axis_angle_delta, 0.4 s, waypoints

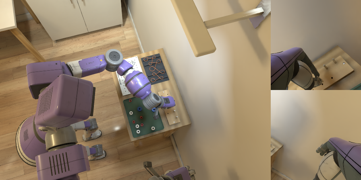R 473 -340 402, 0 0 -100, 100 0 0, 96, tips 15 -12 123, 21 106 124, 4 106 125, -13 107 122. L 598 -10 84, 1 0 -100, -100 -1 -1, 0, tips 15 -37 124, 17 -55 125, 7 -44 69, -10 -40 61. Base. Camera 333 -258 1298, 9 32 -94, 96 -27 0

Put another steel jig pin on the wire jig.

right position: 0.0 0.1 0.0
left position: -4.6 9.4 0.3; rotation: 0.04 0.99 0.09 0.2; thumb: 0.2 -1.1 -0.4; index: 0.1 1.1 -0.4; middle: 0.0 0.0 -0.4; ring: 0.0 -0.1 -0.4
base: 0.0 0.0 0.0
